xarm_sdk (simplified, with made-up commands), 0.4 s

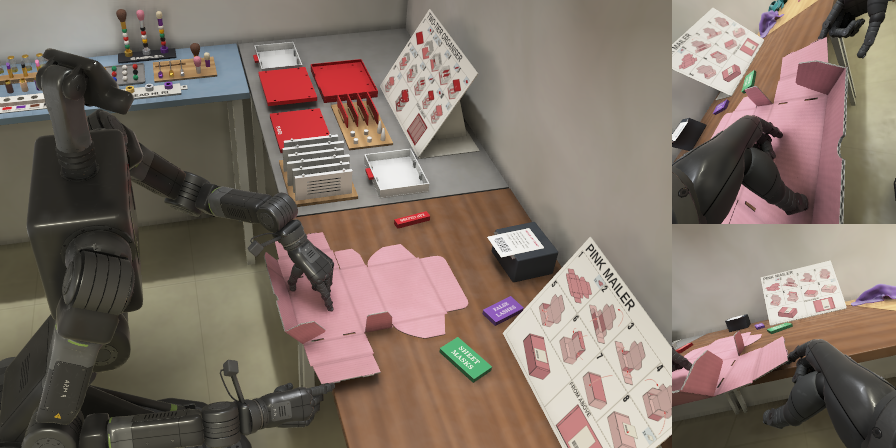R 372 -232 810, 51 66 -55, 86 -42 29, 53, tips 15 0 125, 15 94 126, 6 43 74, -10 40 66, -21 39 60. L 434 17 815, 1 -1 -100, -64 76 -1, 66, tips 16 10 122, 15 -99 126, 6 -44 74, -10 -40 66, -21 -39 60. Base. Camera 180 -1197 2088, 19 74 -65, 97 -24 1
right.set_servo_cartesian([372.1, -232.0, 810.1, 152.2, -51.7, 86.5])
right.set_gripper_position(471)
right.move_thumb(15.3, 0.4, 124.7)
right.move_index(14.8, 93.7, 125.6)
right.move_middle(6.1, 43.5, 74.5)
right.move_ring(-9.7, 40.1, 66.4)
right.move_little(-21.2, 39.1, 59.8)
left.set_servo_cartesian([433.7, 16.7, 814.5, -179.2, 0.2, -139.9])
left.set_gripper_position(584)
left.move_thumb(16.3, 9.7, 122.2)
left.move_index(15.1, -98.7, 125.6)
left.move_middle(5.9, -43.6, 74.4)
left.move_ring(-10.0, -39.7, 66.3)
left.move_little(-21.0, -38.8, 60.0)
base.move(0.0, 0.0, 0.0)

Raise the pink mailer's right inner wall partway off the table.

right.set_servo_cartesian([399.5, -216.3, 821.1, 134.5, -46.3, 87.5])
right.set_gripper_position(474)
right.move_thumb(15.3, 0.1, 124.7)
right.move_index(15.1, 94.0, 125.6)
right.move_middle(6.1, 43.5, 74.6)
right.move_ring(-9.8, 40.1, 66.5)
right.move_little(-20.9, 39.2, 60.0)
left.set_servo_cartesian([431.6, 17.7, 808.1, -179.9, 0.0, -140.0])
left.set_gripper_position(451)
left.move_thumb(18.8, 8.0, 122.9)
left.move_index(17.1, -92.7, 126.7)
left.move_middle(5.9, -43.6, 74.3)
left.move_ring(-10.2, -39.8, 66.2)
left.move_little(-20.6, -38.7, 59.9)
